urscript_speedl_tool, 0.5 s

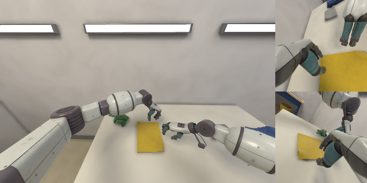R 227 609 421, -21 96 20, -83 -28 47, 42, tips 21 27 153, 30 89 154, 6 89 154. L 131 592 566, -14 99 -4, -90 -14 -41, 42, tips 21 -27 153, 30 -89 154, 6 -89 154. Base. Head 0 30. Camera 1525, 0 50 87, 100 0 0

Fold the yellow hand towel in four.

speedl(in_tool([-0.045, 0.035, 0.016, 0.23, -0.04, 0.56]), a=5) # right
rq_move(165) # right
set_thumb([0.000, 0.000, 0.000]) # right
set_index([0.000, 0.000, 0.000]) # right
set_middle([0.000, 0.000, 0.000]) # right
speedl(in_tool([0.007, 0.100, 0.015, 0.16, 0.09, -0.55]), a=5) # left
rq_move(164) # left
set_thumb([0.000, 0.000, 0.000]) # left
set_index([0.000, 0.000, 0.000]) # left
set_middle([0.000, 0.000, 0.000]) # left
set_base([0.000, 0.000, 0.000])
set_head([0.00, 0.00])
